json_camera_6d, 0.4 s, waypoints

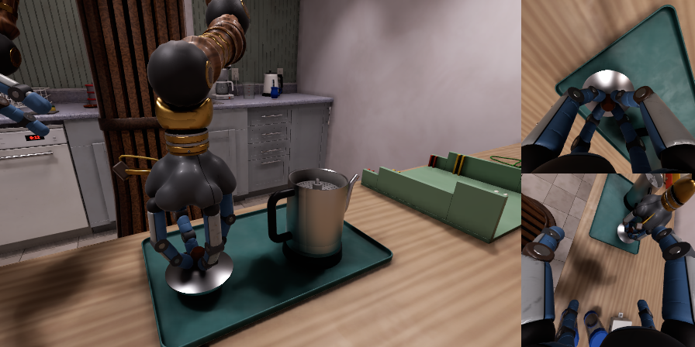R -389 -32 395, 61 68 40, 9 45 -89, 195, tips 0 -110 179, 109 0 179, 0 109 179, -109 0 179. L -104 134 461, 0 93 36, -62 -28 73, 20, tips 0 20 178, 20 0 178, 0 -20 178, -20 0 178. Camera 363, 0 -93 -36
{"right": {"position": [-0.389, -0.032, 0.395], "rotation": [0.789, -0.576, -0.213, 0.087, 0.448, -0.890], "gripper": 0.195, "thumb": [0.000, -0.110, 0.179], "index": [0.109, 0.000, 0.179], "middle": [0.000, 0.109, 0.179], "ring": [-0.109, 0.000, 0.179]}, "left": {"position": [-0.104, 0.134, 0.461], "rotation": [-0.781, 0.222, -0.584, -0.625, -0.280, 0.729], "gripper": 0.020, "thumb": [0.000, 0.020, 0.178], "index": [0.020, 0.000, 0.178], "middle": [0.000, -0.020, 0.178], "ring": [-0.020, 0.000, 0.178]}}

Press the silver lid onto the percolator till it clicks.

{"right": {"position": [-0.389, -0.032, 0.395], "rotation": [0.789, -0.576, -0.212, 0.087, 0.447, -0.890], "gripper": 0.195, "thumb": [0.000, -0.110, 0.179], "index": [0.109, 0.000, 0.179], "middle": [0.000, 0.109, 0.179], "ring": [-0.109, 0.000, 0.179]}, "left": {"position": [-0.082, 0.024, 0.429], "rotation": [-0.781, 0.223, -0.583, -0.624, -0.284, 0.728], "gripper": 0.005, "thumb": [0.000, -0.004, 0.163], "index": [-0.016, 0.000, 0.153], "middle": [0.000, 0.016, 0.153], "ring": [0.014, 0.000, 0.154]}}
